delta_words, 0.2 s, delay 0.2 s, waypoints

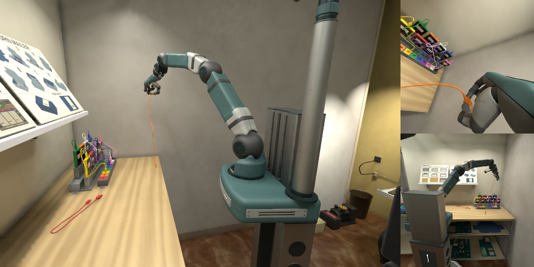R -284 22 1221, 12 88 46, -97 0 26, 5, tips 17 33 106, 18 60 107, 6 45 63. Base. Camera 501, 1 20 98, 100 -3 0

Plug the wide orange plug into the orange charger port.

R right 1 up 1 away 1 tipaway 0 close 5t501507496i501493497m500499500 B528500500
